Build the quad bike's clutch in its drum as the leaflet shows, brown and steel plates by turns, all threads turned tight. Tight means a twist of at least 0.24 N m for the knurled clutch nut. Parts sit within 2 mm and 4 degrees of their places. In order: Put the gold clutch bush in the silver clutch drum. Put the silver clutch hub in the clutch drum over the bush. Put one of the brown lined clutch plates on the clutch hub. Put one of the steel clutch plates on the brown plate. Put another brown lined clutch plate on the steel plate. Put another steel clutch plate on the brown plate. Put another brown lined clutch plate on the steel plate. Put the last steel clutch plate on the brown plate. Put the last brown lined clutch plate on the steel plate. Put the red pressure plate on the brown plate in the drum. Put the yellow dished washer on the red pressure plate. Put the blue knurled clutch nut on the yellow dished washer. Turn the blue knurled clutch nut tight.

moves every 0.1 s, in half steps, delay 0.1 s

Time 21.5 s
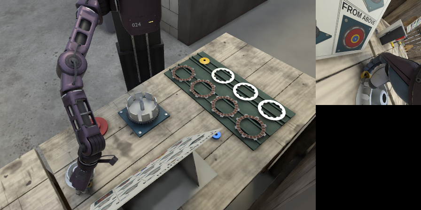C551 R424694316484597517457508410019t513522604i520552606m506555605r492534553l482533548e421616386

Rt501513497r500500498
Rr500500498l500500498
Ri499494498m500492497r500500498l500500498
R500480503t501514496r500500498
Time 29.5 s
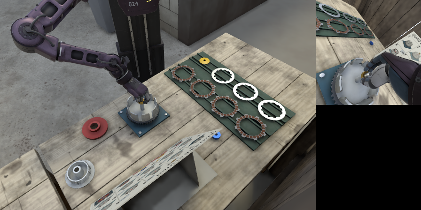C551 R472671394500600502589501454018t513522604i519551605m505555605r491536547l482535543e395591396

R502512501
R500512503
R500512503
R502512501
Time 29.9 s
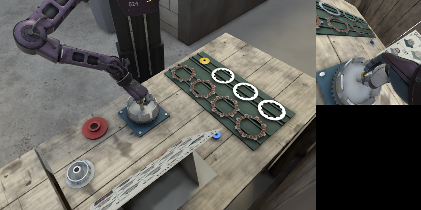C551 R472674394500600502589501454018t513522604i519551605m505555605r491536547l482535543e395593396

R503512502
R503512502
R502510501
R502510501
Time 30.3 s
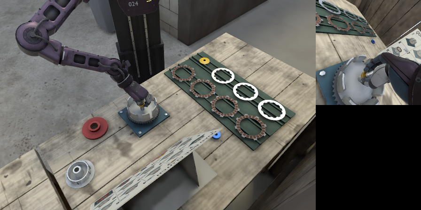C551 R472676394500600502589501454018t513522604i519551605m505555605r491536547l482535543e396595396

R502512501e504504498
R502512501
R502512501
R500512503
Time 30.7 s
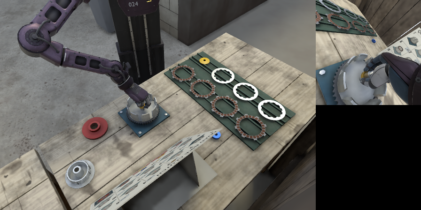C551 R472679394500600502589501454018t513522604i519551605m505555605r491536547l482535543e397596396

R500512503
R502512501
R502512501
R502512501
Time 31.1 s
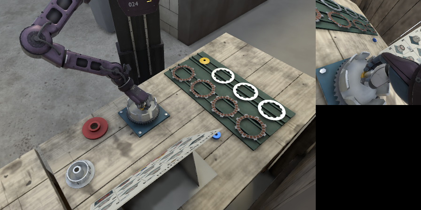C551 R472681394500600502589501454018t513522604i519551605m505555605r491536547l482535543e397598396

R502510501t499517495m500489495
R502510501
R503510502
R503508502
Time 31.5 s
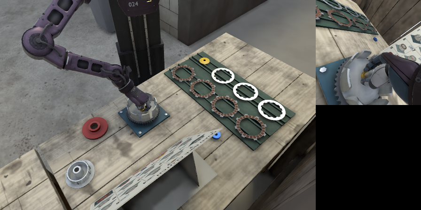C551 R472684394500600502589501454018t512522604i519551605m506555605r491536547l482535543e397600397

hold
R502498501t501518494i500495498m499491496
hold
hold
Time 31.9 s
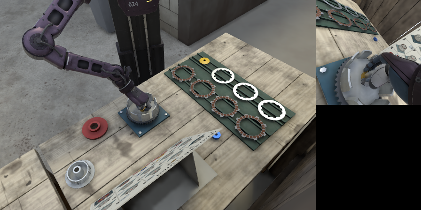C551 R473684394500600502589501454018t512522604i520550605m505555605r491536547l482535543e398600397

hold
hold
hold
R502500501t501509498i499497499m500494498
Rt500499500i500499500m500499500
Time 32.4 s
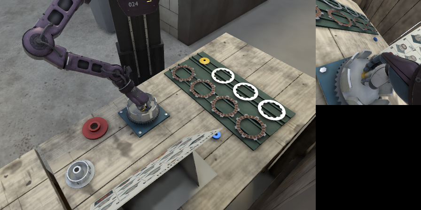C551 R473684394500600502589501454018t512522604i520551605m505555605r491536547l482535543e398600397

Rt500498500i500502500m500502500
Rt500496500i500504500m500504500
Rt500492500i501513500m500510500r500500501l500500501
Ri500512500r500498505l500499504
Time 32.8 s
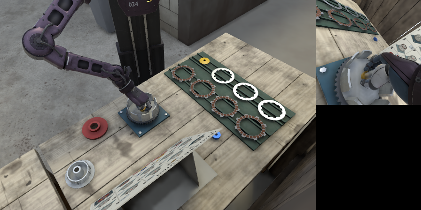C551 R473684394500600502589501454024t512519604i520554605m505558605r491536547l482535543e398600397

Rt501496500m500505500r500499504
Ri499503500r500498504l500499502
Rr500500504l501499503
Rt500501500r500500504
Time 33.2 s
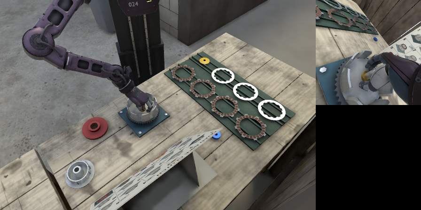C551 R473684394500600502589501454039t513513604i520564605m505565605r492534552l482534546e398600397

Rl501499502
Rl500500502
Rr500500501
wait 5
R500500500
hold
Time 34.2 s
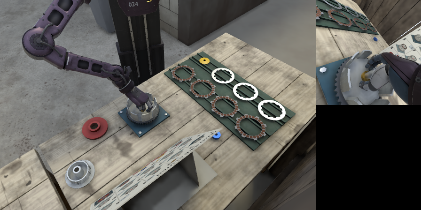C551 R473684394500600502589501454038t513514604i520564605m505565605r492534556l482533550e398600397

hold
hold
R502466501t500495500i500505500m500505500
R503430502
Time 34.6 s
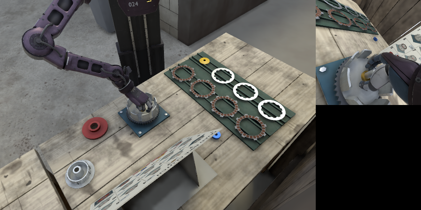C551 R472684394500600502589501454038t513514604i520564605m505565605r492534556l482533550e397600397

R502400504
R500390503e481418492
R502386501e481416496
R503386500e479426505
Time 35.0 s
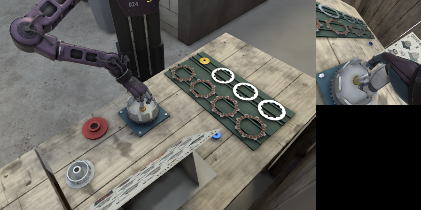C551 R472667394500600501589501454047t513510604i520569605m505570605r492534556l482533550e394589396

R503404500502510501500e479450510
R502426494500520500500e485464507
R501450481500530500500e496478502
R502466465500536500500e502484497
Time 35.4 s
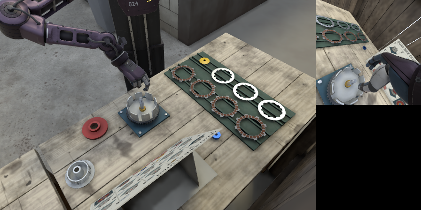C551 R472648394500600502586501449048t513509604i520569605m505570605r492534556l482533550e390578397

R502476448500540500500e509492494
R501482435499540502500
R498486423499540502500
R493490415499540502500
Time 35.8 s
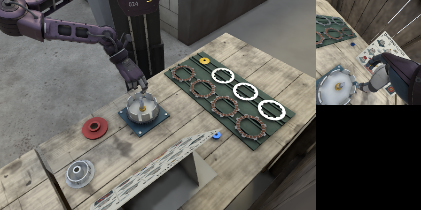C551 R472642384501600502570501429048t513509604i520569605m505570605r492534556l482533550e392575396

R488496409500540500500
R485498406498540499500
R476504405497540500500e516498491
R467508407497540500500
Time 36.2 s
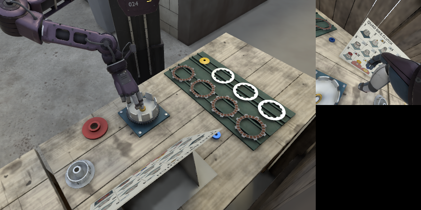C551 R470641366501600502548501412048t513509604i520569605m505570605r492534556l482533550e394575394

R455512410499540502500
R446516416499540502500
R436520424499540502500
R428524433497542500500
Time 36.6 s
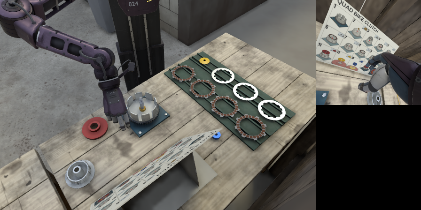C551 R461643348501600501522501403048t513509604i520569605m505570605r492534556l482533550e396575393

R419530441497542500500e491516506
R415534451497540500500e491514506
R411538460499540502500e486516510
R408542468499540502500e485522511
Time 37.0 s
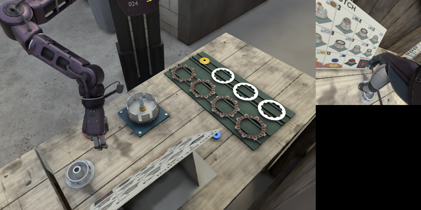C551 R446649336501600501494501400048t513509604i520569605m505570605r492534556l482533550e395578394

R409546476499540502500e488524511
R413550481499540502500e497524505
R421556487499540502500
R432562489499540502500
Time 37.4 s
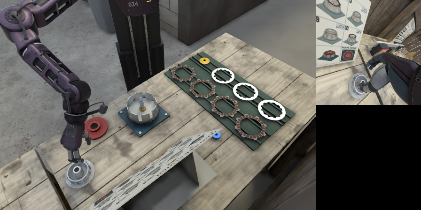C551 R427659330501600500467501406048t513509604i520569605m505570605r492534556l482533550e393583396

R444566493499540502500
R459566496499538502500
R476558500499532502500
R489546502499526502500
